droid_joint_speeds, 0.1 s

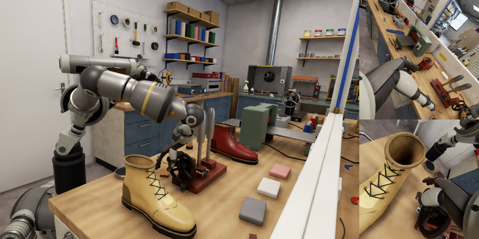R joints -9 121 9 74 137 -90 -147, 552 -526 111, 17 -18 -97, -68 69 -24, 44, tips 18 55 94, 21 108 93, 3 115 95, -9 33 88, -18 37 84. L joints 112 44 -33 144 -102 95 -33, 492 46 363, 22 -89 -39, -89 -35 30, 81, tips 13 10 103, 18 -89 104, 3 -89 105, -11 -90 102, -24 -88 86. Torso joints 155. Camera 473 -1162 441, 14 96 -23, 99 -13 5

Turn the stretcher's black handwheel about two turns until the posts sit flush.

[-0.04, 0.01, 0.02, -0.02, 0.01, 0.00, -0.01, 0.47, 0.011, -0.037, 0.031, 0.003, 0.023, -0.017, 0.010, 0.018, -0.003, -0.002, -0.011, -0.015, 0.005, -0.010, -0.006, -0.02, 0.01, 0.00, -0.01, -0.01, -0.02, -0.02, 0.00, 0.000, 0.000, 0.000, 0.000, 0.000, 0.000, 0.000, 0.000, 0.000, 0.000, 0.000, 0.000, 0.000, 0.000, 0.000, 0.001]
